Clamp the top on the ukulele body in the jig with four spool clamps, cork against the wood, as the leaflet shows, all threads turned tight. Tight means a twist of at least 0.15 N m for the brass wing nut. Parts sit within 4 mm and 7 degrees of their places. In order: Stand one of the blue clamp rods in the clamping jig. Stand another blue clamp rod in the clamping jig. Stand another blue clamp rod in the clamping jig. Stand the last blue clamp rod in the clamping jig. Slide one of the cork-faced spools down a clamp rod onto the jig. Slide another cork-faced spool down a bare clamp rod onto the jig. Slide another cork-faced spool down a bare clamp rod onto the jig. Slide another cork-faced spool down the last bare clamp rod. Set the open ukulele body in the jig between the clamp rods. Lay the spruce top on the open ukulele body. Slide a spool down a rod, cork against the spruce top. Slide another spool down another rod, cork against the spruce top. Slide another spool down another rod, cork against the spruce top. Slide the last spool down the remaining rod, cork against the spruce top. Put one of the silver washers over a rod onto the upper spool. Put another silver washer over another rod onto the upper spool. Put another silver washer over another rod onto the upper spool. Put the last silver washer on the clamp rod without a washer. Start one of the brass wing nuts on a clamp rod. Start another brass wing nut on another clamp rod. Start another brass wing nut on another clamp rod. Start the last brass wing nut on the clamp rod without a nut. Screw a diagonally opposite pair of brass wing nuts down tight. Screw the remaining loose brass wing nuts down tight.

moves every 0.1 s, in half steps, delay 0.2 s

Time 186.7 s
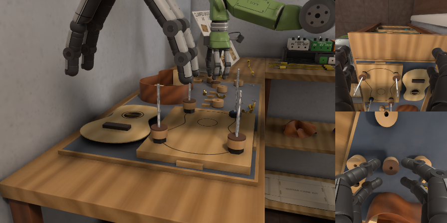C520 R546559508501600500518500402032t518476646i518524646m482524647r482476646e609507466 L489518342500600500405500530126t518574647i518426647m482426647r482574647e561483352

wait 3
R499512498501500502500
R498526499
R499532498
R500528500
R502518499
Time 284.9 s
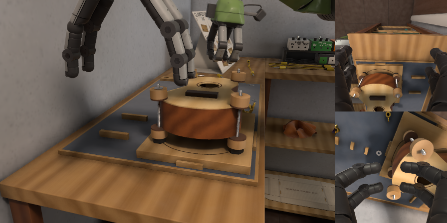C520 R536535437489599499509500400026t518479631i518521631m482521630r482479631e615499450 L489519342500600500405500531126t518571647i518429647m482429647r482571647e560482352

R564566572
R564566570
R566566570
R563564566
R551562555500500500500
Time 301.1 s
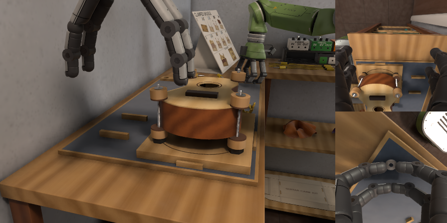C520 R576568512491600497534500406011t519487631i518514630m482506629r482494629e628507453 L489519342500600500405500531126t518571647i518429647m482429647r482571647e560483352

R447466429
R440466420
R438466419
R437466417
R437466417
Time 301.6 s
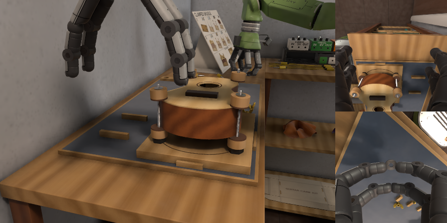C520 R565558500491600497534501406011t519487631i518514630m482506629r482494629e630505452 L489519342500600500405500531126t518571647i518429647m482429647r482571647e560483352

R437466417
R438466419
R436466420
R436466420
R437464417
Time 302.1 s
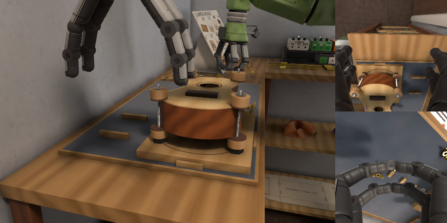C520 R549549478491600497534501406011t519487631i518514630m482506629r482494629e625504454 L489519342500600500405500531126t518571647i518429647m482429647r482571647e560483352

R439466417
R438466419
R438466419
R438464419
R440466419
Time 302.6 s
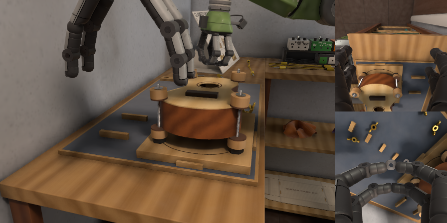C520 R531541457491600497534500406011t519487631i518514630m482506629r482494629e610501453 L489519342500600500405500531126t518571647i518429647m482429647r482571647e560483352

R438466421
R444472426
R452482436
R469490459
R487494483
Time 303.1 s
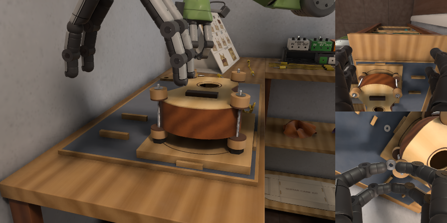C520 R514532435491600497534500406011t519487631i518514630m482506629r482494629e592495447 L489519342500600500405500531126t518571647i518429647m482429647r482571647e560483352

hold
hold
hold
R502500501
hold
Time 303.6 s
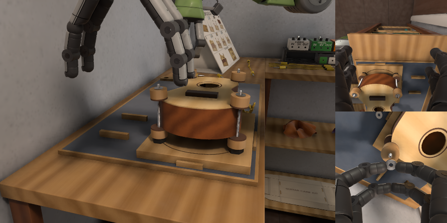C520 R510531430491600497534500406011t519487631i518514630m482506629r482494629e588494445 L489519342500600500405500531126t518571647i518429647m482429647r482571647e560483352

R504508501502500501500
R507516502
R507522504502500501500
R505518503
R504512501
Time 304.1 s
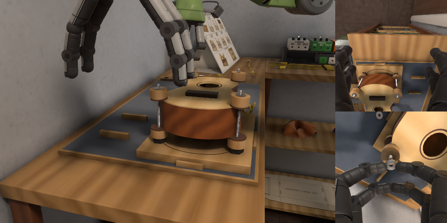C520 R510533430490600498534501406011t519487631i518514630m482506629r482494629e589495445 L489519342500600500405500531126t518571647i518429647m482429647r482571647e560483352

hold
hold
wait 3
R503498503
hold
R503498503
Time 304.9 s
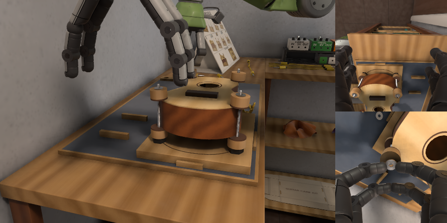C520 R511536430490599498534502406011t519487631i518514630m482506629r482494629e590496445 L489519342500600500405500531126t518571647i518429647m482429647r482571647e560483352

hold
hold
hold
R502502499
R502506499
R502510501
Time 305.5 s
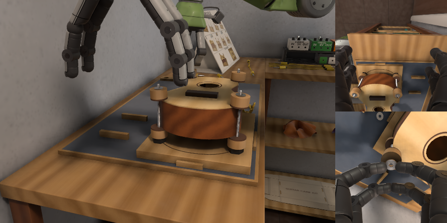C520 R511536430490599498534502406011t519487631i518514630m482506629r482494629e590496445 L489519342500600500405500531126t518571647i518429647m482429647r482571647e560483352

R502508501
hold
hold
hold
R504502501t500502499i500497499m500498499r500502499
R504504501500502500500t500500499i500499500m500499500r500501500
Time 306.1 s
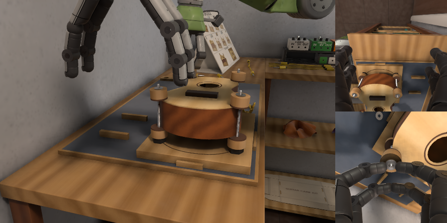C520 R511538430490599498534502406011t519487631i518514630m482506629r482494629e590497445 L489519342500600500405500531126t518571647i518429647m482429647r482571647e560483352

R502504501t500499500i500501500m500501500r500499500
R502500501500498500500t500498500i500502500m500502500r500498500
R502498501t500497500i500503500m500503499r500497499
R502492501t500496500i500504500
R505472505t500492500i500511500m500512500r500488500
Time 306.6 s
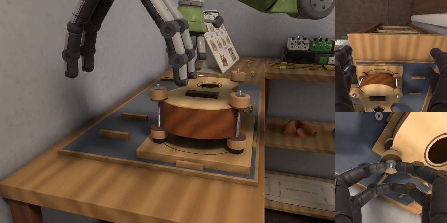C520 R511539430490600498534502406014t519485630i518515630m482508629r482492629e590497445 L489519342500600500405500531126t518571647i518429647m482429647r482571647e560483352

R511456510500498500500t500495500i500507500m500511501r500489501
R528466528501482498500i500503500m500510501r500490501
R543490547502464493500m500505501r500495501
R549516553505450488500
R546534548507444488500
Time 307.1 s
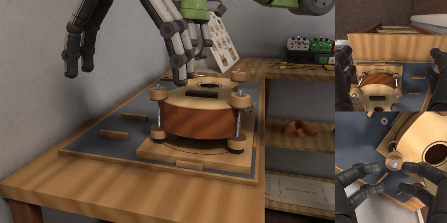C520 R514532434491600498542502409028t519479630i518522630m482519630r482481630e591495446 L489519341500600500405500531126t518571647i518429647m482429647r482571647e560483352

R536550536509442487500
R528562528510440489500
R523566523510438491500
R523568523513440493500e519512501
R522568521513440495500e522514498
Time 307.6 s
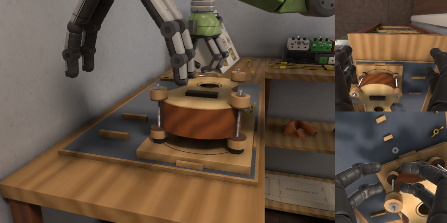C520 R524544444501600503582501443027t519479630i518521630m482521630r482479630e598496449 L489519342500600500405500531126t518571647i518429647m482429647r482571647e560483352

R521568517512444497500e522518498
R518568512508462498500e518520499
R510560508504484499500
R505538505
R501510502501500502500
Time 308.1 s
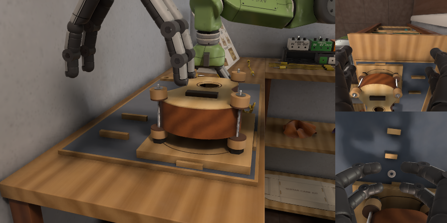C520 R529562449503599514599500484026t519479630i518521630m482521630r482479630e604500449 L489519342500600500405500531126t518571647i518429647m482429647r482571647e560483352

hold
R502498501
R504502501
R502516501
R502528499
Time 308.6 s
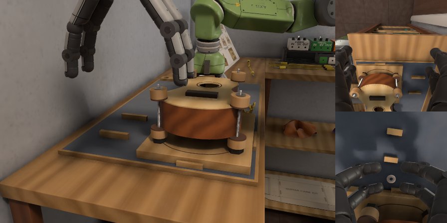C520 R529565449502599514599500484026t519479630i518521630m482521630r482479630e604501449 L489519342500600500405500531126t518571647i518429647m482429647r482571647e560483352

R502528501
R502518501
R501508502
R502502499
hold
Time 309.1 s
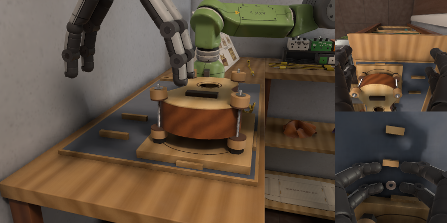C520 R529571449502599514599500484026t519479630i518521630m482521630r482479630e604503449 L489519342500600500405500531126t518571647i518429647m482429647r482571647e560483352

Rm500500501
Rt500504501i500498501m500498501r500502501
Rt500506500i500495500m500496500r500504500
Rm500495500
Rt500501500i500495500m500495500r500505500
Rt500498500i500499500m500496501r500505501
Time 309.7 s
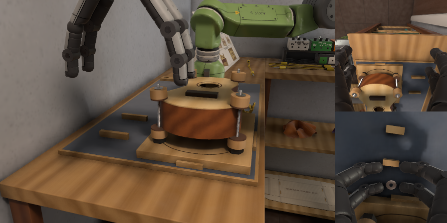C520 R529571449502599514599500484022t519482631i518520631m482520630r482480630e604503449 L489519342500600500405500531126t518571647i518429647m482429647r482571647e560483352

Rm500496501
Rm500495500r500505500
Ri500501500m500495500r500505500
Rt500501500i500499500m500499500r500501500
Rt500504499i500496498m500496498r500504498
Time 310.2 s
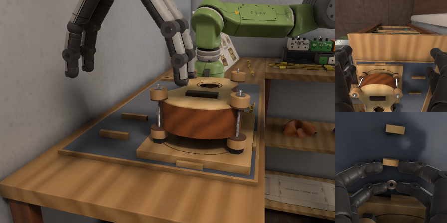C520 R529571449502599514599500484020t519481631i518517631m482514631r482486631e604503449 L489519342500600500405500531126t518571647i518429647m482429647r482571647e560483352

Rt500505498i500494497m500494497r500505497
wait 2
R502498501
R502494501
R502486501
R502478501
R502476501
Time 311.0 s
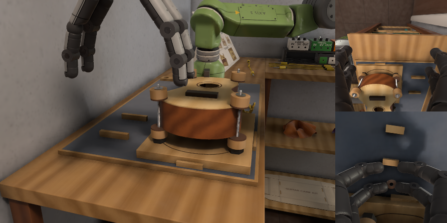C520 R529571449502599514599500484019t519482631i518517631m482514631r482487631e604503449 L489519342500600500405500531126t518571647i518429647m482429647r482571647e560483352

R502478501i500499500
R502484501
hold
hold
hold
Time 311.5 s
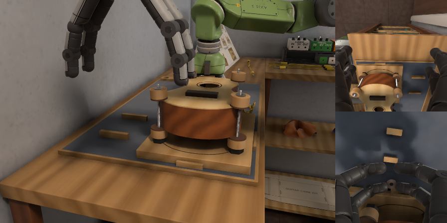C520 R529566449502599514599500484010t519486629i518512628m482514631r482487631e604502449 L489519342500600500405500531126t518571647i518429647m482429647r482571647e560483352

hold
hold
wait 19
R505474497
R510446491
R516422481
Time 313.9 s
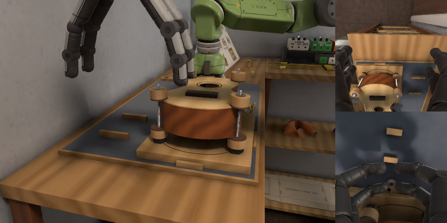C520 R529566449502599514599500484010t519486629i518512628m482514631r482487631e604502449 L489519342500600500405500531126t518571647i518429647m482429647r482571647e560483352

R524410471
R527406462
R532410455
R541422444
R547436434
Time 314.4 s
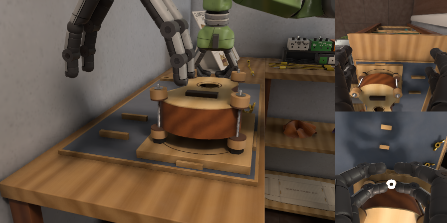C520 R533546443501599514599501484010t519486629i518512628m482514631r482487631e607496448 L489519342500600500405500531126t518571647i518429647m482429647r482571647e560483352

R546456439
R538472449498498499500
R525486471
R510496489499500498500
hold
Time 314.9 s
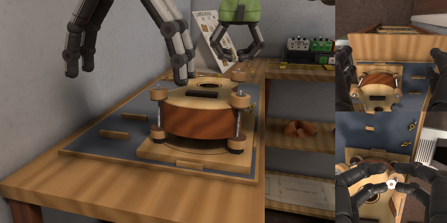C520 R543532428501599514599501485010t519486629i518512628m482514631r482487631e612489446 L489519342500600500405500531126t518571647i518429647m482429647r482571647e560483352

hold
hold
R504498501
hold
hold
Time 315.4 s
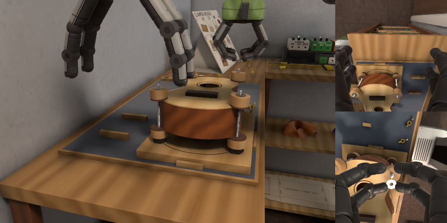C520 R544531426502599514599500485010t519486629i518512628m482514631r482487631e612488445 L489519342500600500405500531126t518571647i518429647m482429647r482571647e560483352

hold
hold
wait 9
R503508503
R503518505e505506503
R503520505e505506503
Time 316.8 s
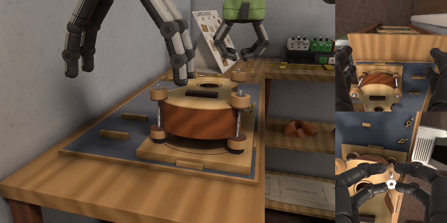C520 R544531426502599514599500485010t519486629i518512628m482514631r482487631e612488445 L489519342500600500405500531126t518571647i518429647m482429647r482571647e560483352

R503518503e505504503
R502512501e502504501
hold
hold
hold
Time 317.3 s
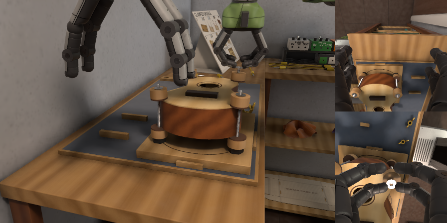C520 R544536427502599514599500485010t519486629i518512628m482514631r482487631e613489446 L489519342500600500405500531126t518571647i518429647m482429647r482571647e560483352

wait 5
R502500501
R502502501
R502506501
R502510501
R502508501
hold
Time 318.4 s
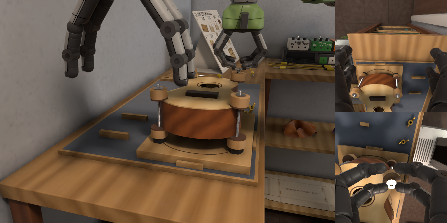C520 R544536427502599514599500485010t519486629i518512628m482514631r482487631e613490446 L489519342500600500405500531126t518571647i518429647m482429647r482571647e560483352

hold
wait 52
R502502501
R502506501500502500500t500499501i500501501m500497498r500503498
Rt500498501i500504502m500501499r500499499
R502500499501500502500t500497502i500505502m500503500r500497500
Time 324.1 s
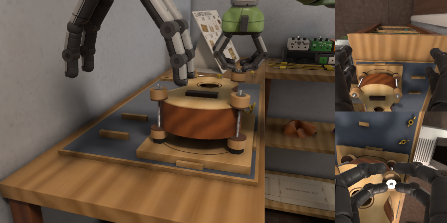C520 R544538427502599514599500485010t519486629i518512628m482514631r482487631e614491446 L489519342500600500405500531126t518571647i518429647m482429647r482571647e560483352

R502498501t500498501m500504500r500496500
R503494503
R508482508m500501500
R515476517498504501500
R530502538494524502500
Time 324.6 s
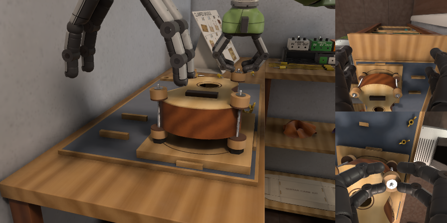C520 R544538427502599514599500485017t519483631i518516630m482517631r482483630e614491446 L489519342500600500405500531126t518571647i518429647m482429647r482571647e560483352

R544540557492546500500
R550566564490556503500
R549574562489558505500
R546576558489558507500
R543576555491556506500
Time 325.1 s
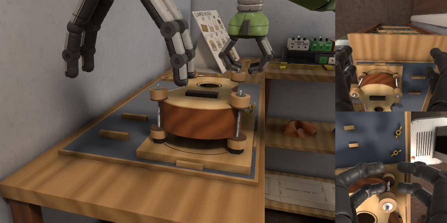C520 R552543437503600508591500459017t519483631i518517630m482517630r482483630e624496451 L489519342500600500405500531126t518571647i518429647m482429647r482571647e560483352

R534570543495542505500
R526560528497526503500
R514534513499512502500
hold
R501500502
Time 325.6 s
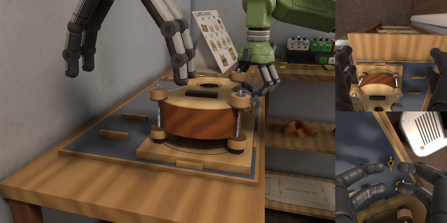C520 R562562449500600499566500425017t519483631i518517630m482517630r482483630e638506452 L489519342500600500405500531126t518571647i518429647m482429647r482571647e560483352

hold
R502502499
R502512499502500499500
R502526499
R502532499
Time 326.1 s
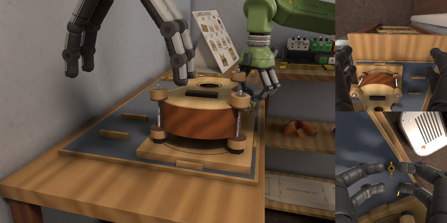C520 R562564450500600500565500424017t519483631i518517630m482517630r482483630e639506452 L489519342500600500405500531126t518571647i518429647m482429647r482571647e560483352

R502528499
R502516501
R502506501
hold
hold
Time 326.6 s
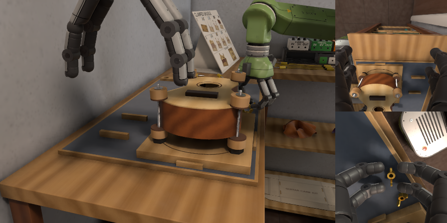C520 R562570450500600500565500424017t519483631i518517630m482517630r482483630e639508452 L489519342500600500405500531126t518571647i518429647m482429647r482571647e560483352

Rt500503500i500498500m500497500r500503500
Rt500505500i500495500m500495500r500505500
Rt500505500
Rt500504500i500495500m500495500r500505500
Rt500503500i500495500m500495500r500505500
Rt500503500i500495500m500495500r500505500
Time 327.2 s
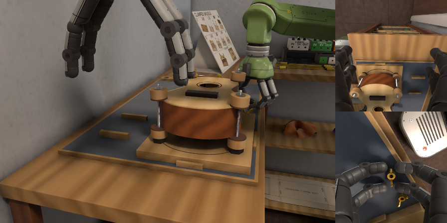C520 R562570450500600500565500424009t519488631i518513630m482513630r482487630e639508452 L489519342500600500405500531126t518571647i518429647m482429647r482571647e560483352

Rt500503500i500495500m500495500r500505500
Rt500504500i500495500m500495500r500505500
R502496499t500504500i500499500m500500499r500501500
R499478498t500500499i500498499m500497498r500503498
R497456495500496500500t500502497i500495496m500494496r500506496
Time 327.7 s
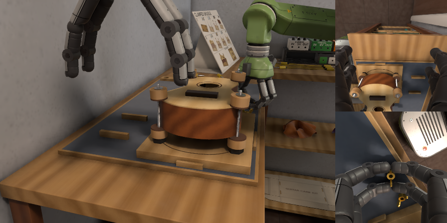C520 R562570450500600500565500424000t519492631i518507631m482507631r482492631e639508452 L489519342500600500405500531126t518571647i518429647m482429647r482571647e560483352

R482432480500478500500t500503496i500491494m500490494r500509494
R466416463500458500500t500504497m500491495r500508495
R457408453499448498500i500493497
R454408450499446498500i500494497m500493496
R452410450500446500500
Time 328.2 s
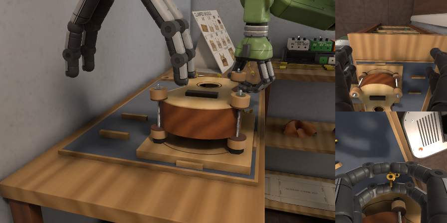C520 R557555444500600500579501439000t519492630i518506629m482506630r482493630e635505453 L489519342500600500405500531126t518571647i518429647m482429647r482571647e560483352

R451414447500446500500
R443434438500444500500
R434456428498444501500
R426476422498444501500e416464464
R423486419498446501500
